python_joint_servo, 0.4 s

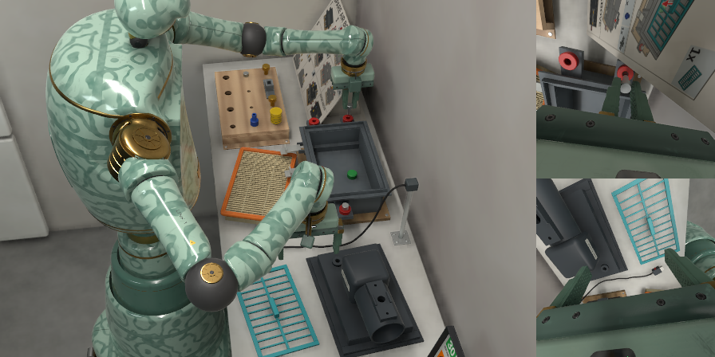R joints 69 68 -66 122 120 -116 -2, 390 -309 219, 1 0 -100, -100 -5 -1, 110. L joints 60 25 -41 69 93 -129 -17, 574 261 145, 0 1 -100, 100 5 0, 16. Torso joints 363. Base. Camera 245 -1229 1397, 5 70 -72, 100 -7 -1
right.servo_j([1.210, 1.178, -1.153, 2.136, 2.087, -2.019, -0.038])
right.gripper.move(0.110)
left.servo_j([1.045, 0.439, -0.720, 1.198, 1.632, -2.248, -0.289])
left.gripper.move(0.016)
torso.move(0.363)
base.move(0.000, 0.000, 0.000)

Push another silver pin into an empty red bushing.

left.servo_j([1.036, 0.435, -0.713, 1.179, 1.623, -2.228, -0.315])
left.gripper.move(0.000)
